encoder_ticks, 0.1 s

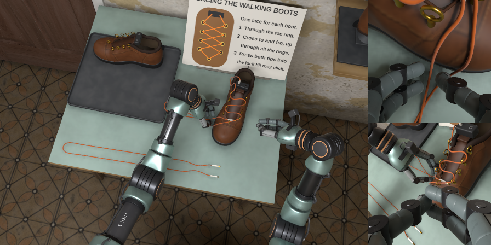R joints 59 4 82 55 -108 83, 652 -91 983, 28 74 -61, 68 -60 -42, 0, tips 0 -6 145, 12 3 146, -12 3 146. L joints 63 -6 48 21 -102 26, 701 87 796, 11 -41 -91, -97 -26 0, 12, tips 0 15 145, 12 -14 147, -12 -14 147. Torso joints 490. Base. Camera 150 20 2144, 35 11 -93, 31 -95 1
2723,2092,2976,2670,824,2997,0,0,-6,145,12,3,146,-12,3,146,2769,1983,2597,2290,890,2346,12,0,15,145,12,-14,147,-12,-14,147,490,0,0,2048

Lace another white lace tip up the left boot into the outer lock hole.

2723,2093,2976,2670,824,2997,0,0,-3,144,12,1,145,-12,1,145,2763,1980,2596,2287,897,2345,12,0,15,146,12,-14,147,-12,-14,147,490,0,0,2048
